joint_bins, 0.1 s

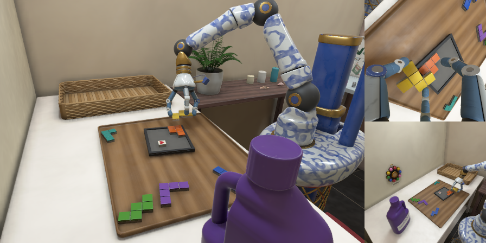R joints 93 31 42 100 7 66 -54, 345 -314 87, 27 38 -88, 96 -12 25, 84, tips 0 -46 146, 38 23 147, -51 30 147. Torso joints 499. Camera 961 347 471, -61 -67 -42, -75 67 2

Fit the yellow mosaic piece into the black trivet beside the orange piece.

127 124 127 132 133 120 138 124 128 128 128 128 128 128 128 128 128 128
